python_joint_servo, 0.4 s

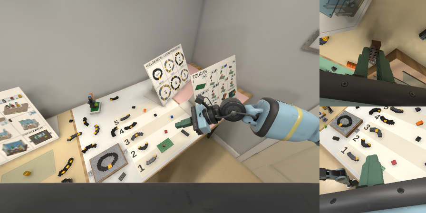R joints 87 55 -85 119 -79 37 -35, 416 -81 170, 7 79 -61, 100 -10 0, 0. L joints 101 88 -135 44 106 -53 -75, 156 878 39, -23 28 -93, -57 -82 -11, 15. Torso joints 470. Base. Head 0 48. Camera 150 0 588, 67 0 -74, 0 -100 0
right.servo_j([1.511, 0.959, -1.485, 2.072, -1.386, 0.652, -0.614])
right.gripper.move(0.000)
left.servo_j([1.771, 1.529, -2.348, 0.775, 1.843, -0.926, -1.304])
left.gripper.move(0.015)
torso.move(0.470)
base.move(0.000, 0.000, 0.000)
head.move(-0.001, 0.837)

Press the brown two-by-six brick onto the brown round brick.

right.servo_j([1.513, 0.959, -1.491, 2.069, -1.382, 0.649, -0.618])
left.servo_j([1.785, 1.747, -1.852, 1.141, 1.376, -1.244, -1.202])
left.gripper.move(0.000)
